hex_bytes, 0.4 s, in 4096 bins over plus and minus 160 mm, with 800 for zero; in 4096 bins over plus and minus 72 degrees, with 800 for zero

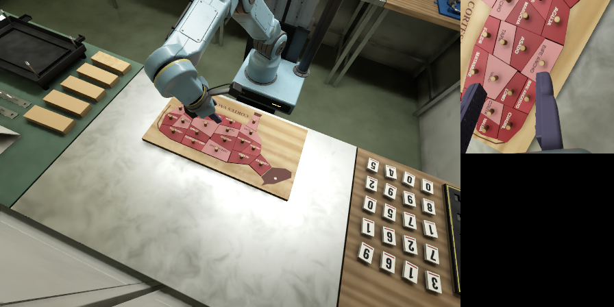R 13 474 371, 50 85 13, 26 -1 -97, 50. Base. Camera 697, 9 87 48, 99 -10 0

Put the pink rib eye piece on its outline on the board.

8627FB7608037E88024E6800800800
